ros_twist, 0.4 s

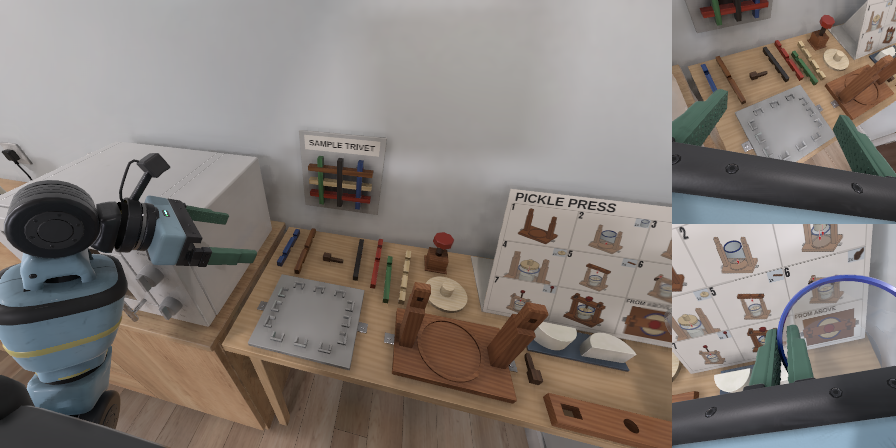R 535 -514 208, 83 -3 -56, -3 -100 1, 8. L 449 262 287, 62 -53 -58, -64 -77 1, 110. Base. Camera 160 18 592, 75 17 -64, 22 -98 0

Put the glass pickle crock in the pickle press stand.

right_twist: {linear: {x: -0.030, y: 0.120, z: 0.203}, angular: {x: -0.01, y: 0.01, z: 0.58}}
right_gripper: {position: 0.000}
left_twist: {linear: {x: 0.000, y: 0.000, z: 0.000}, angular: {x: 0.00, y: 0.00, z: 0.00}}
left_gripper: {position: 0.110}
cmd_vel: {linear: {x: 0.000, y: 0.000}, angular: {z: 0.000}}
